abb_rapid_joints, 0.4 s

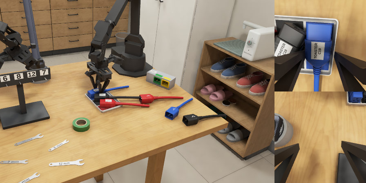R joints 71 3 111 22 41 137, 153 -41 123, -9 49 -87, 98 19 0, 66. L joints 58 7 122 -2 51 154, 244 193 30, 3 1 -100, -100 -8 -4, 44. Camera 1174 -227 619, -72 48 -50, 51 86 8
T_ROB_R: MoveAbsJ [71.3,3.1,111.4,21.5,41.1,137.2], vmax, fine, tool0;
T_ROB_R: g_MoveTo 66.0;
T_ROB_L: MoveAbsJ [57.6,6.6,121.5,-2.3,51.1,153.6], vmax, fine, tool0;
T_ROB_L: g_MoveTo 44.0;

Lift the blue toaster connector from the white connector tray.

T_ROB_L: MoveAbsJ [57.6,6.8,121.6,-2.3,50.6,153.6], vmax, fine, tool0;
T_ROB_L: g_MoveTo 25.8;
